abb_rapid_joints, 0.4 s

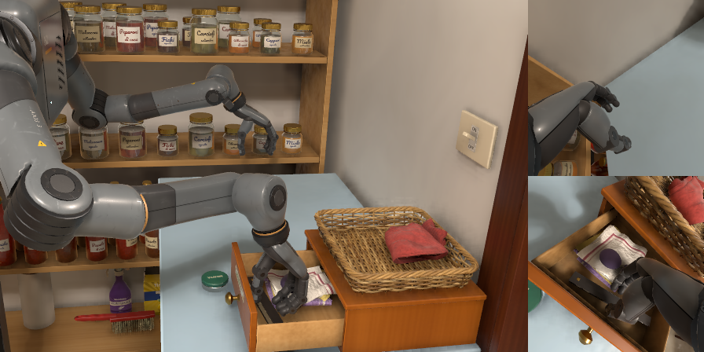R joints 22 56 -44 103 46 -68 38, 520 -264 39, -36 -4 -93, 93 11 -36, 28, tips 17 24 123, 25 67 124, 6 70 124, -15 69 121. L joints 8 34 -8 105 21 -72 25, 586 344 126, 0 -1 -100, -99 -12 0, 62, tips 17 -7 123, 27 -86 124, 6 -86 125, -16 -86 121. Torso joints 689. Base. Camera 342 -1144 630, 17 92 -36, 99 -16 4
T_ROB_R: MoveAbsJ [22.4,56.1,-44.3,103.5,46.1,-67.8,37.8], vmax, fine, tool0;
T_ROB_R: g_MoveTo 27.9;
T_ROB_R: Set_thumb [16.7,23.9,123.3];
T_ROB_R: Set_index [25.4,66.9,123.7];
T_ROB_R: Set_middle [5.6,69.6,124.3];
T_ROB_R: Set_ring [-14.6,69.0,120.7];
T_ROB_L: MoveAbsJ [8.5,34.0,-8.2,104.9,21.4,-71.9,25.5], vmax, fine, tool0;
T_ROB_L: g_MoveTo 62.4;
T_ROB_L: Set_thumb [17.1,-7.3,123.4];
T_ROB_L: Set_index [27.2,-86.1,124.4];
T_ROB_L: Set_middle [5.6,-86.3,124.6];
T_ROB_L: Set_ring [-16.1,-86.3,121.0];
Set_torso [688.9];
Set_base [0.0,0.0,0.0];

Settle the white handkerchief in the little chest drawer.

T_ROB_R: MoveAbsJ [23.1,58.9,-43.6,107.5,47.2,-68.6,38.4], vmax, fine, tool0;
T_ROB_R: g_MoveTo 34.3;
T_ROB_R: Set_thumb [16.7,23.1,123.2];
T_ROB_R: Set_index [26.4,75.1,124.8];
T_ROB_R: Set_middle [5.6,71.8,124.4];
T_ROB_R: Set_ring [-14.6,70.9,120.7];
T_ROB_L: MoveAbsJ [8.4,34.0,-8.2,104.9,21.3,-71.8,25.5], vmax, fine, tool0;
T_ROB_L: g_MoveTo 62.2;
T_ROB_L: Set_thumb [17.3,-7.3,123.4];
T_ROB_L: Set_index [26.8,-86.4,124.4];
T_ROB_L: Set_middle [5.6,-86.7,124.6];
T_ROB_L: Set_ring [-15.8,-86.7,121.0];
